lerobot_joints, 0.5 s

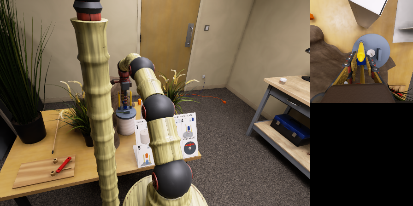R joints -13 47 16 51 0 65 92, 794 181 237, 0 -1 -100, -98 -20 0, 25. Torso joints 235. Base. Camera -303 134 943, 83 -13 -54, -11 -99 7
{"j1.pos": -13.4, "j2.pos": 47.0, "j3.pos": 16.3, "j4.pos": 50.9, "j5.pos": -0.4, "j6.pos": 65.3, "j7.pos": 91.9, "grip.pos": 19, "t1.pos": 235.4, "forward.pos": 0.0, "left.pos": 0.0, "turn_left.pos": 0.0}

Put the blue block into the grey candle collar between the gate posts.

{"j1.pos": -13.5, "j2.pos": 47.3, "j3.pos": 16.8, "j4.pos": 51.1, "j5.pos": -0.4, "j6.pos": 64.3, "j7.pos": 92.0, "grip.pos": 11, "t1.pos": 235.4, "forward.pos": 0.0, "left.pos": 0.0, "turn_left.pos": 0.0}
